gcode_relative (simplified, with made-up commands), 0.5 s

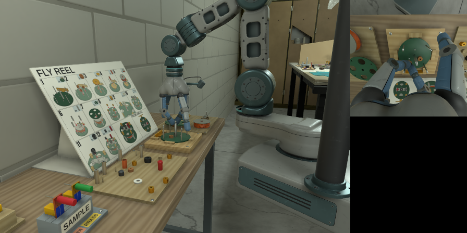R 468 139 71, 0 0 -100, 24 97 0, 0, tips 0 -6 157, 98 0 156, 0 8 157, -97 0 156. Base. Camera -233 713 317, 75 -62 -25, -64 -77 -1

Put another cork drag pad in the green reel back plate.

G91 G1 X-0.1 Y0.2 Z-8.5 A0.1 B0.2 C0.1 S0.0
